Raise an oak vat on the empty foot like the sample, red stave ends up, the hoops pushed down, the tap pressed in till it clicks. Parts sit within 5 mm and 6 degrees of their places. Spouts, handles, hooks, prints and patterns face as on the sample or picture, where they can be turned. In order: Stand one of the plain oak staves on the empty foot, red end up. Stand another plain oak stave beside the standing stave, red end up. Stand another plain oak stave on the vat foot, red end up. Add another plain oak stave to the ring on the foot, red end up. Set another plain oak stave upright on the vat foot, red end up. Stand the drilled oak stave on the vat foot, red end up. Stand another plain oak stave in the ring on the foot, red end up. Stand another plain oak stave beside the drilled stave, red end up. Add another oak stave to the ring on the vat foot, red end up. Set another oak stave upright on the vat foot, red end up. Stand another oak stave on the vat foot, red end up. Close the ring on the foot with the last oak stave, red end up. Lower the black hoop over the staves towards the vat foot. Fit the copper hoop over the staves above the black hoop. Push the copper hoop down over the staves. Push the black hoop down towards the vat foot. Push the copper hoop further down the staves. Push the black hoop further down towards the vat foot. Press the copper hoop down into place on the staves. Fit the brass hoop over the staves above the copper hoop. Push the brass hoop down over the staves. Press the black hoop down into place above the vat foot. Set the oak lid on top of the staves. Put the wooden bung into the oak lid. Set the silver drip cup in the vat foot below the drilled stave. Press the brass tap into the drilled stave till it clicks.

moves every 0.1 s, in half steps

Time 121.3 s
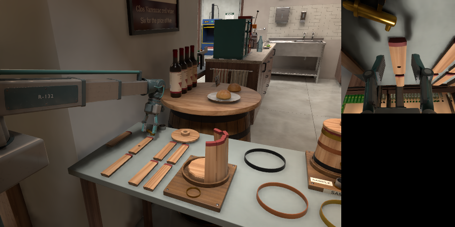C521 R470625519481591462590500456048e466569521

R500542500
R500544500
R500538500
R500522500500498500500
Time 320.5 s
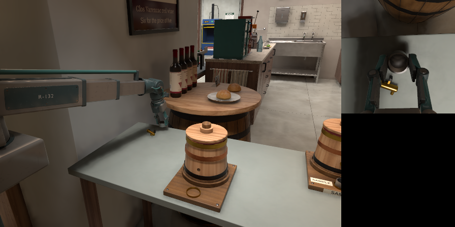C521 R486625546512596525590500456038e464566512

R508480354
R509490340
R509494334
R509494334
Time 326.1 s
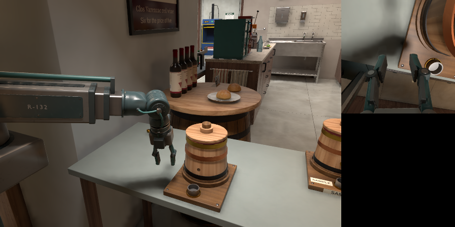C521 R493611430507598518599495485042e465553414

R489500656492464500500
R493500660492464500500
R493500662492464502500
R493500662492464502500
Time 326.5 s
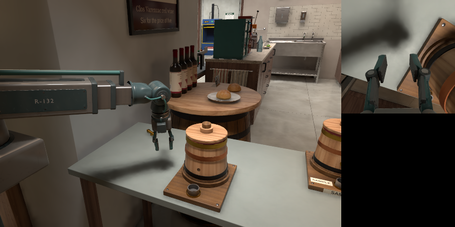C521 R492611457504599514600495507042e467552438

R495500662492464502500
R495500662494464502500
R495500656494464502500
R494500634496468502500
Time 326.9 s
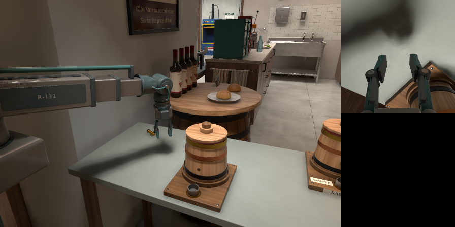C521 R491611484500600509596497527042e470552464

R496500604498476502500
R498500562500486502500
hold
R500500508
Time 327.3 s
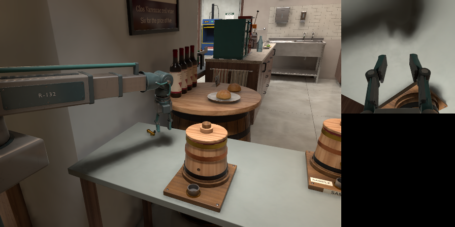C521 R490611497499600508593498538042e472552477

hold
R500500500500500500500
R500500500
B500504500
B500514500
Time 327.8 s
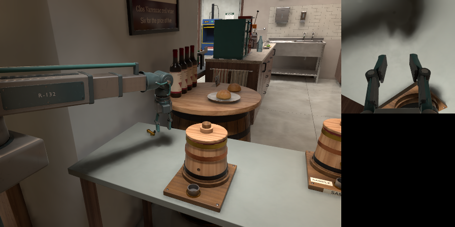C521 R489611498498600508592499538042e472552477

B500525500
B500526500
B500516500
hold
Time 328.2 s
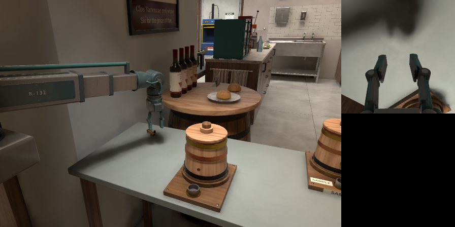C521 R481611502499600508592498538042e463552481

hold
hold
hold
hold
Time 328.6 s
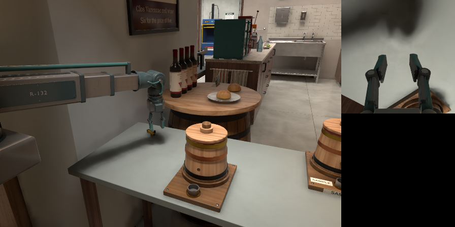C521 R482611501499600508592498538042e464552481

hold
R496506514500496500500
R492514530498492500500
R482530562496484502500
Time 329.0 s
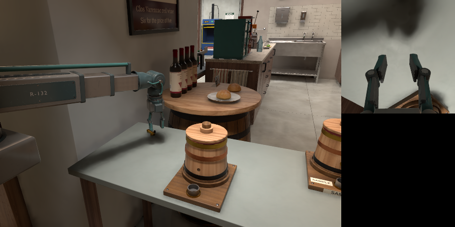C521 R481613504498600507591499540042e464553482

R476542590496476502500
R468554614494468504500
R466556622494466504500
R468550608496470504500
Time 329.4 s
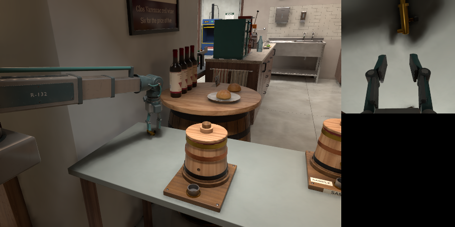C521 R476621522495600503583502556042e462560500

R476538584498478504500
R486522550500486502500
hold
R496504506500498500500
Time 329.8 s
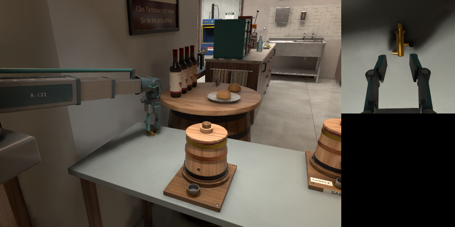C521 R473625531494600502578503562042e461564511

hold
R500500500
hold
R500504500
R500510500
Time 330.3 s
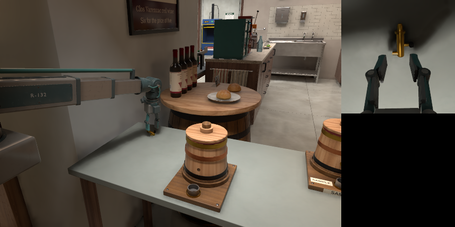C521 R473625531494600502578503562042e461565511

R500522500
R500536500
R500544500
R500542500
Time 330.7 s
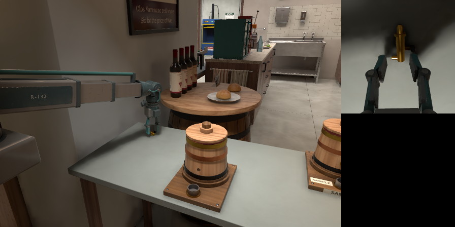C521 R473631531494600502578503562042e461569511

R500530502
hold
hold
hold
R500500500500500500460
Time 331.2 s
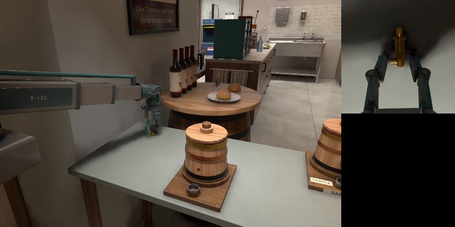C521 R473634531494600502578503562042e461572511

R500500500500500500460
R500500500500500500460
R500500500500500500461
hold
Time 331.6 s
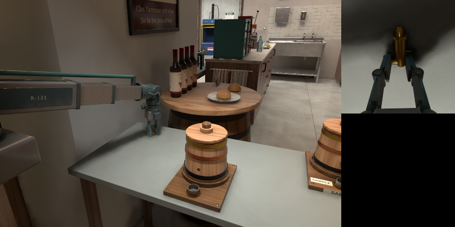C521 R473634531494600502578503562025e461572511

hold
hold
hold
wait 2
R500480500
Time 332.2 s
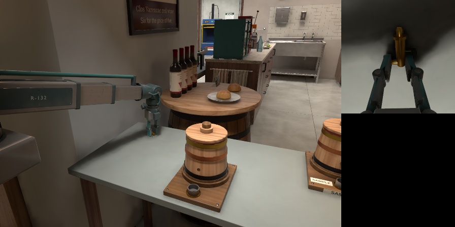C521 R473634531494600502578503562024e461572511

R500460494
R506444472496506490500
R512442440490514480500
R520456400484526462500
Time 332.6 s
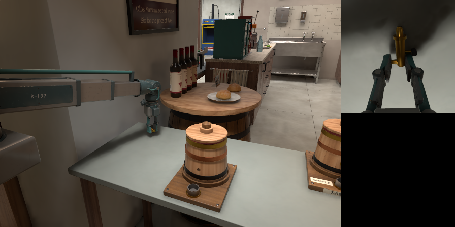C521 R474627527498600500580501560024e459566508

R526472366480536450500
R530486346478540440500
R535490338480542436500
R535490336484540432500
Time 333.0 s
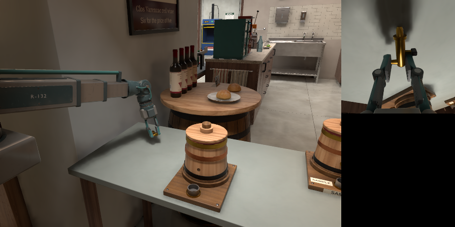C521 R479623504527595486589481542024e447564493

R535488334488538430500
R533488334490536428500
R533486334492534428500
R533488336496532426500
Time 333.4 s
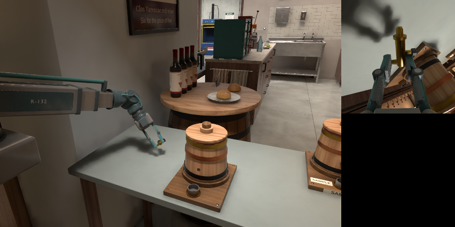C521 R485621476558577472582448526024e436571474

R533488336498528424500
R533486336502524422500
R531486338504522422500
R529486338506518422500
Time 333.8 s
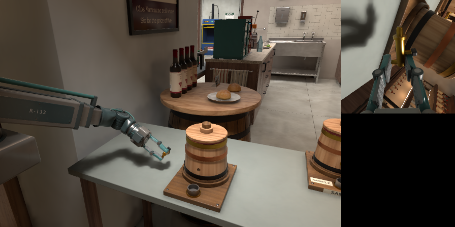C521 R490619449580546461555418514024e428582455

R531488340506514422500
R534490348508510428500
R542494360508506436500
R556500382506504452500
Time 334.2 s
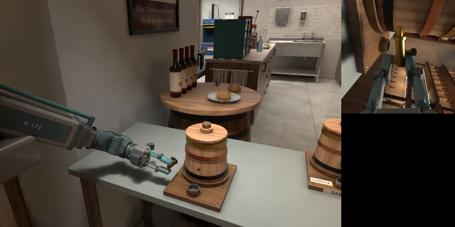C521 R496617423589512457517402508024e428595436

R570506404502502468500
R578510430
R576510452
R562508474
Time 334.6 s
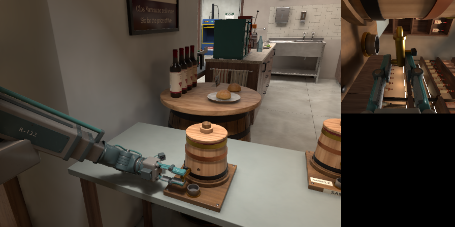C521 R508618410590500457504400506024e438603427

R542504488
R522502496
hold
hold
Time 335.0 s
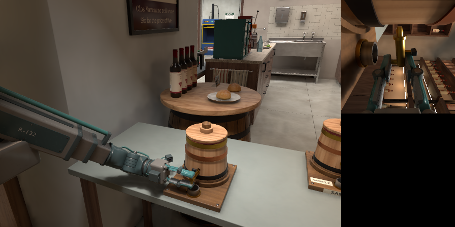C521 R514618408590500456504400507024e443603426

hold
R504502504502498500500
R506502508
R508502514
R510502518
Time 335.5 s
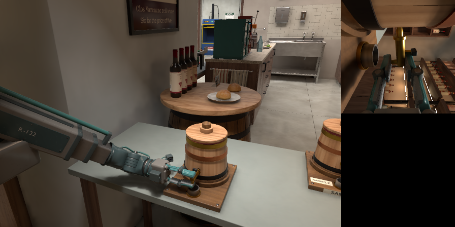C521 R514619409590501457504400506024e444604426

R510502520
R510502522
R510502522
R510502522
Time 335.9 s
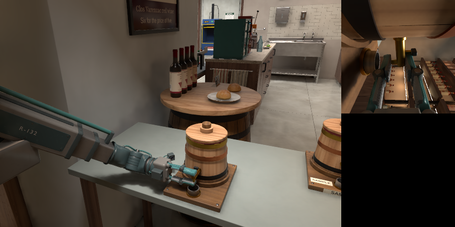C521 R516619412590501456503400505024e446604429

R512502524
R514502524
hold
hold
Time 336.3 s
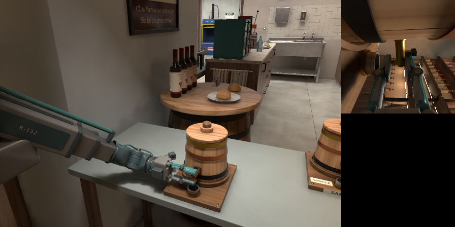C521 R516619413589501454504400506024e446604431

R512504518
R510504514
R506502508
R502502502
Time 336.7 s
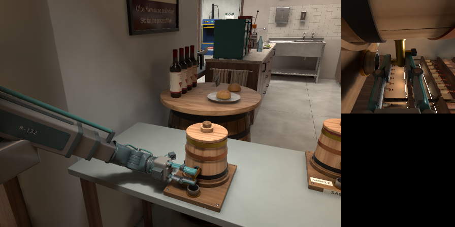C521 R516618413589501455504400506024e446604430

R500502498
R498502496
R498502496
R498500496
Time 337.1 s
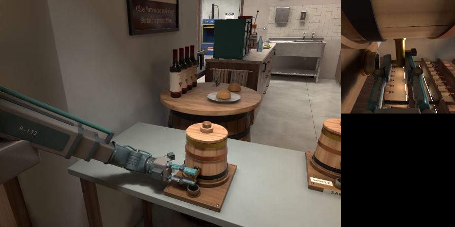C521 R516619412590501457503400505024e445604429

hold
hold
R498500496500500500511
hold
hold
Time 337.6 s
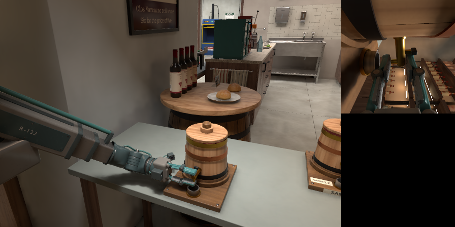C521 R516619412590501457503400505033e445604428

R500500500
R496500504
R488500506
R474500512
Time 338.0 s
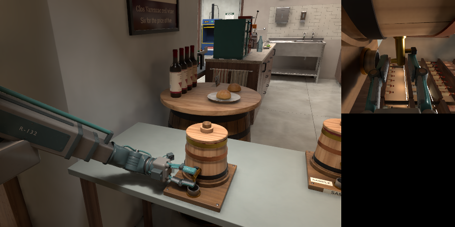C521 R515619412590501457503400505036e445604428

R456498522
R446486532
R444468540
R450444546500500500534
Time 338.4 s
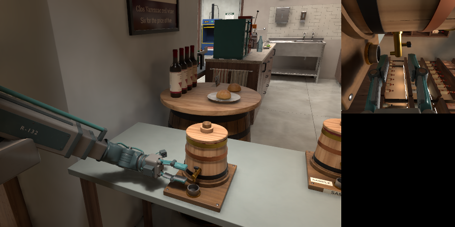C521 R507617417590501457503400505036e437602432

R458424554
R466418552
R474430544
R484450528
